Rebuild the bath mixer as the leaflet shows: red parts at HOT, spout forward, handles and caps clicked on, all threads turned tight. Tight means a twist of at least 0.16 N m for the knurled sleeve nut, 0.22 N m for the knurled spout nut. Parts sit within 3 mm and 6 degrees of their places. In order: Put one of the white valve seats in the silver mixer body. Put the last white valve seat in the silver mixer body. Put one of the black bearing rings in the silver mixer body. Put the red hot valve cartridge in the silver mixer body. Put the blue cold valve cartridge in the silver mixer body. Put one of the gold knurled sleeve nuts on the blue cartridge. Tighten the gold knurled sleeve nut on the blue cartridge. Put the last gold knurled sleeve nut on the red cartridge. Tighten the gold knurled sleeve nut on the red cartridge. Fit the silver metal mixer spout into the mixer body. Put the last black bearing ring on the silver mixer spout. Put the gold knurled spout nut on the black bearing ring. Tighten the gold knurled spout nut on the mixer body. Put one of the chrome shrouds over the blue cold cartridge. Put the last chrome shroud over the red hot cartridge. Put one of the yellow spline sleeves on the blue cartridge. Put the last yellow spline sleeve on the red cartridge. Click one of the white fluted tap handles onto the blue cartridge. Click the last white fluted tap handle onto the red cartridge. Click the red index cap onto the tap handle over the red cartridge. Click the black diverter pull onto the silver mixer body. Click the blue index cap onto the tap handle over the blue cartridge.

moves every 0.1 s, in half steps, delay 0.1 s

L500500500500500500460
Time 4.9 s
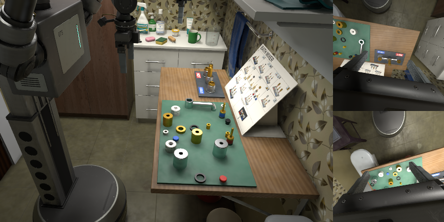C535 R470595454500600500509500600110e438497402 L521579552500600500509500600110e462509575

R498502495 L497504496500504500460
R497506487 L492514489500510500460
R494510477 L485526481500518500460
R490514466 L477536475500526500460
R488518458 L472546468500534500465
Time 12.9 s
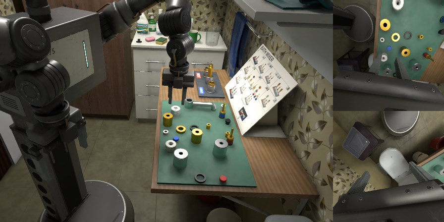C535 R444614355500600500544500590110e403518315 L515627442500600500600500493037e520528497

hold
hold
R500492500e500492500 L500492500e500492500
R498478499e500478500 L500478500e500478500
R500460500e500462500 L500460500e500462500
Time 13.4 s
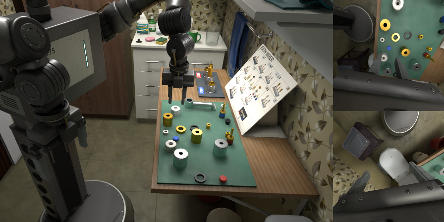C535 R444613355500600500545500590110e403518315 L515626442500600500600500492037e520527497

R499446502e496452500 L499446502e499450502
R499440502e495446502 L499440502e496446503
R500444500e495448502 L500444500e497448501
R500452500e499452502 L498452499e500452500
R500456500e500454500 L500456500e500454500
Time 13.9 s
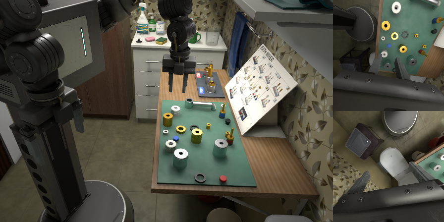C535 R444600355500600500545500590110e402506315 L515613442500600500600500493037e519516498

R500456500e502454501 L500456500e500454500
R500460500e505458498 L500460500e501458498
R500472500e508466497 L500472500e504468496
hold
hold
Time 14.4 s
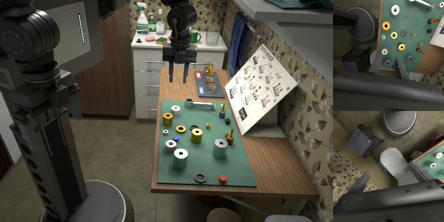C535 R444591355500600500545500590110e403496315 L515604442500600500600500492037e520505497

hold
hold
hold
L499498520500504500500
L503500542500506500500
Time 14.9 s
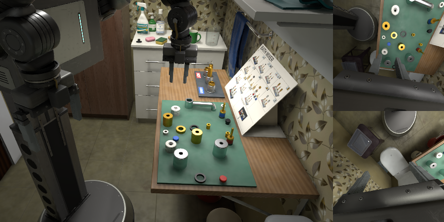C535 R444591355500600500545500590110e403495315 L515604442500600500600500492037e520505497

L507500571500512500500
L511500593500516500500
L512500609500518500500e502522615
L512502618500518500500e497532626
L515506620500520500500e487532628
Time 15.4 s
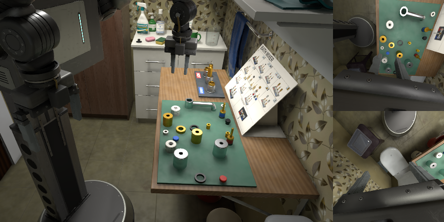C535 R444591355500600500545500590110e403495315 L517604463500600500598500481037e520507515

L521508618500520500500
L526514612502520501500
L531522603502518501500
L539534591503516499500
L544542581501516498500e481546564
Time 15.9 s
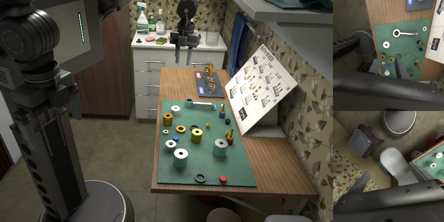C535 R444591355500600500545500590110e403495315 L523608490499600499594500465037e515517545

L552550566501516498500
L559558557501516498500
L568570543501518498500e510560516
L576578532501520498500e520564501
L579584520500520500500e528564485
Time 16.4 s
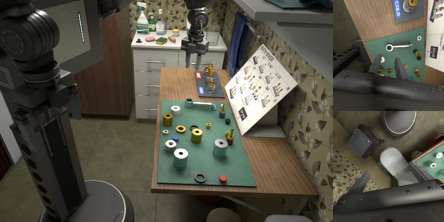C535 R444591355500600500545500590110e403495315 L537622505500600500587500451037e513529557

L583584508501518498500e534556468
L587586497501518498500e540554453
L590584487499520497500e541560445
L589578480499520497500e541554436
L589572475499520497500e541550424
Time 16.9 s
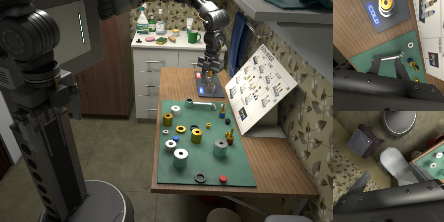C535 R444591355500600500545500590110e403495315 L557643506499600500578501437037e521544549

L582562472499518497500e537538418
L574550470499514497500e532540424
L559534472499510497500e523538438
L543524477501508498500e517534448
L527512482501506498500
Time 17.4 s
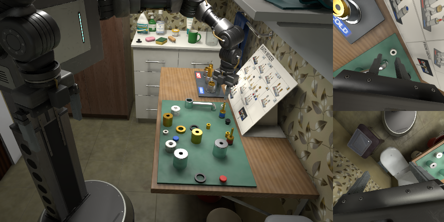C535 R444591355500600500545500590110e403495315 L575656501499600500569500428037e530554531

L514504489
hold
hold
L501500498
hold
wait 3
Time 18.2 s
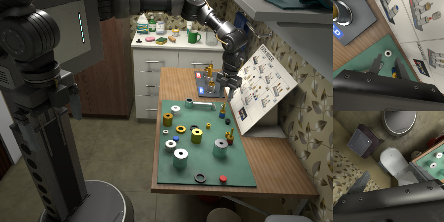C535 R444591355500600500545500590110e403495315 L578657499500600500568500427037e531557526

L498514499
L497530501
L497542501
L499544502
L500534500
L498522499
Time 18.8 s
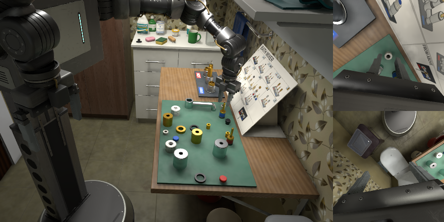C535 R444591355500600500545500590110e403495315 L577664499500600500568500427037e531562524

L499510497
hold
L500500500
L499500502500500500476
hold
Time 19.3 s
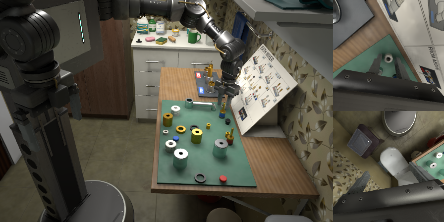C535 R444591355500600500545500590110e403495315 L577667499500600500568500427037e531564523

hold
hold
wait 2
L500496500
L501482503
L497464510500502500500
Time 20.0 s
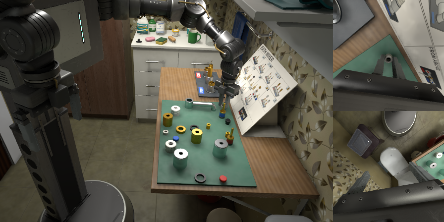C535 R444591355500600500545500590110e403495315 L577667499500600500568500427022e531564524

L494452526500516500500
L488448546500530500500
L485454560499538502500
L484460566499538502500e480474562
L484468571499540502500
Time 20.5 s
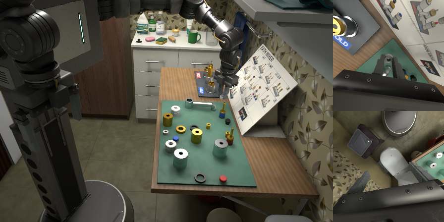C535 R444591355500600500545500590110e403495315 L576656507500600500555500416022e529555533

L485470573500540500500
L483474574500540500500e471488562
L482474571500540500500e469496561
L483476574500540500500e468494553
L484480571500538500500e472484546
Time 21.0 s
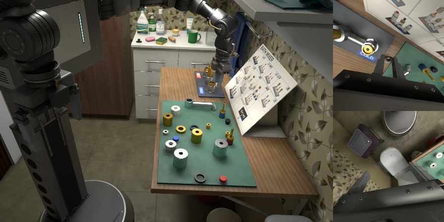C535 R444591355500600500545500590110e403495315 L571649525500600500524500403022e522552548

L485490560500532500500e476488539
L488494546500524500500e480500530
L493498528502514501500e489508517
L497500514502506501500e495508509
L499500506
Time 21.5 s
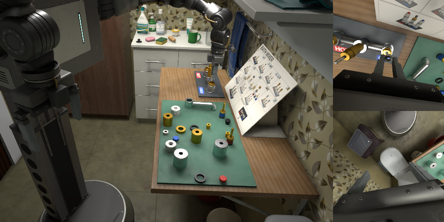C535 R444591355500600500545500590110e403495315 L568646538500600500499500400022e516551557

L499500502500502500500
hold
L498500499
hold
hold
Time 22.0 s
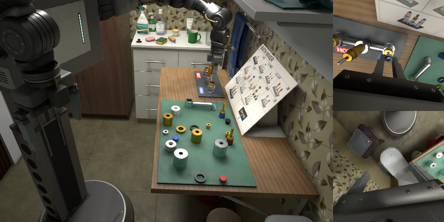C535 R444591355500600500545500590110e403495315 L568646539500600500498500400022e516551558

hold
L497510501
L495520502
L496528503
L499530502
L500526500
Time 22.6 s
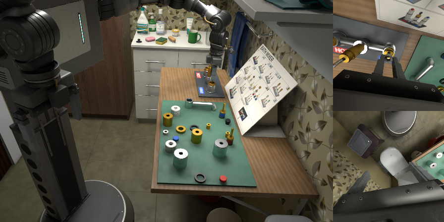C535 R444591355500600500545500590110e403495315 L567650539500600500498500400022e516553558

L501518498
L500510500
hold
L498500499
hold
